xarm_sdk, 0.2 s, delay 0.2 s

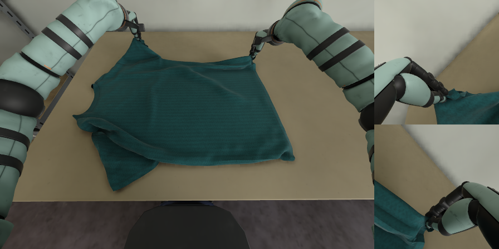R 760 -269 54, 15 -1 -99, 99 0 15, 0, tips 12 33 104, 18 42 105, 3 39 105. L 802 193 99, 32 1 -95, -95 0 -32, 0, tips 10 -36 104, 18 -40 105, 2 -42 107. Base. Head 0 40. Camera 259 0 360, 49 0 -87, 0 -100 0
right.set_servo_cartesian([760.0, -269.0, 53.8, 171.3, 0.3, 89.7])
right.set_gripper_position(0)
right.move_thumb(11.6, 33.1, 104.0)
right.move_index(18.2, 41.6, 105.4)
right.move_middle(3.0, 39.0, 104.5)
left.set_servo_cartesian([801.7, 193.1, 99.0, -161.2, 0.4, -89.9])
left.set_gripper_position(0)
left.move_thumb(10.0, -35.7, 104.5)
left.move_index(18.1, -39.9, 104.8)
left.move_middle(2.2, -41.7, 107.2)
base.move(0.0, 0.0, 0.0)
head.move(0.0, 40.0)

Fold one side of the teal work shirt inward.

right.set_servo_cartesian([737.4, -268.6, 61.0, 167.5, 0.0, 89.7])
right.move_thumb(17.3, 66.5, 84.0)
right.move_index(14.3, 16.5, 90.3)
right.move_middle(4.4, 29.4, 97.5)
left.set_servo_cartesian([750.8, 193.1, 112.9, -161.8, 0.0, -89.9])
left.move_thumb(18.3, -70.6, 83.5)
left.move_index(14.6, -17.9, 91.7)
left.move_middle(5.2, -26.0, 97.7)
